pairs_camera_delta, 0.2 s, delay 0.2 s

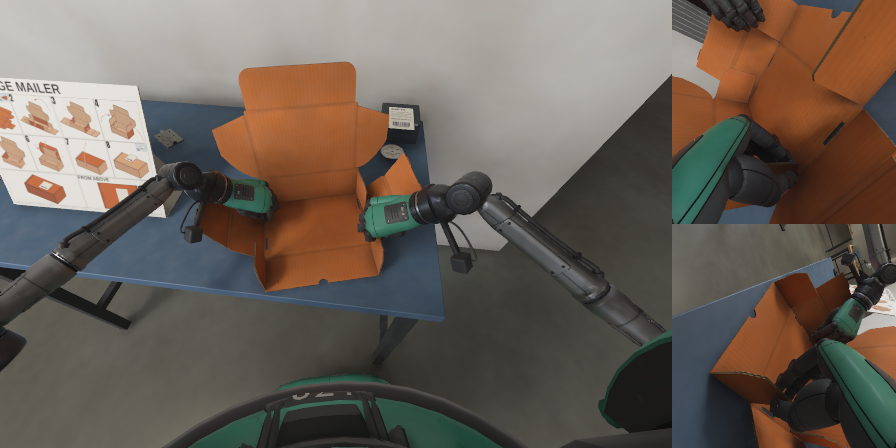R 86 24 575, -5 25 97, -99 8 -7, 1, tips 15 37 125, 21 54 126, 4 52 126, -13 51 122, -27 53 110. L -179 -20 663, -3 28 96, -100 5 -5, 0, tips 15 -41 123, 21 -53 125, 3 -52 124, -13 -51 121, -28 -50 109. Base. Head -5 50. Camera 550, 1 -59 -81

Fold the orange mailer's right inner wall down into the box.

R: position x=-5 y=-14 z=+13 rotation rx=-12.5 ry=+1.0 rz=-1.0 grip=-1 thumb thumb_x=+5 thumb_y=+36 thumb_z=-19 index index_x=-1 index_y=-18 index_z=-9 middle middle_x=+1 middle_y=-10 middle_z=-6 ring ring_x=+0 ring_y=-3 ring_z=+0 little little_x=+0 little_y=-2 little_z=+0 | L: position x=-2 y=+2 z=+5 rotation rx=-0.8 ry=-0.2 rz=-0.3 thumb thumb_x=+5 thumb_y=-32 thumb_z=-17 index index_x=-2 index_y=+20 index_z=-11 middle middle_x=+1 middle_y=+8 middle_z=-4 ring ring_x=+1 ring_y=+3 ring_z=-1 little little_x=+1 little_y=+1 little_z=+0 | base forward=+0 left=+0 turn_left=+0.0 | head pan=+0.1 tilt=+0.0
